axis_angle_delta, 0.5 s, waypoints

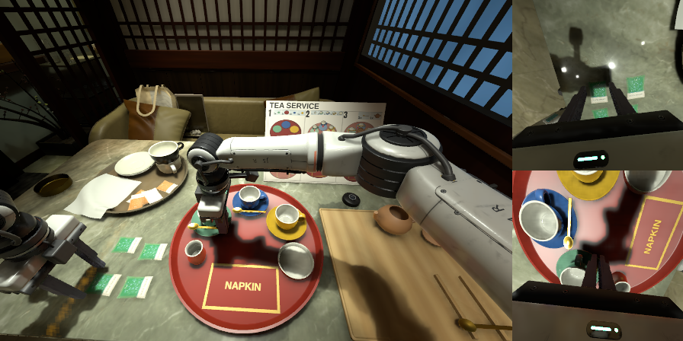R 447 86 46, 0 0 -100, -100 7 0, 6. L 324 392 34, 1 0 -100, 100 -7 1, 55. Base. Camera 154 -2 514, 75 -1 -66, -2 -100 0

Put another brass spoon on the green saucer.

right position: 0.0 0.0 -1.2; rotation: -0.36 -0.11 -0.93 0.4; gripper: 1.7
left position: 0.0 -0.1 0.1; rotation: -0.07 0.50 0.86 0.1
base: 0.0 0.0 0.0
